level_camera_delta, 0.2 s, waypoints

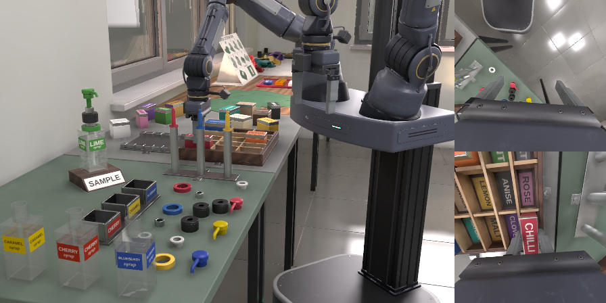R -90 428 1542, -1 100 0, -26 0 -97, 32. L 195 236 1142, 0 100 0, 49 0 -87, 110. Base. Camera 495, 0 29 96, 100 0 0

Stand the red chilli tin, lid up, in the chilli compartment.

R500506500500500500513 L500500501500500500500 B500500500
